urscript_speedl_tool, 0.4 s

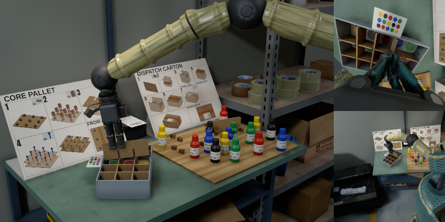R -170 551 1251, 13 99 0, 0 0 100, 3. Base. Camera 670, 0 33 94, 100 0 0

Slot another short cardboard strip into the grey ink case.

speedl(in_tool([-0.001, 0.000, 0.036, -0.01, 0.17, 0.00]), a=5)
rq_move(255)
set_base([0.000, 0.000, -0.002])
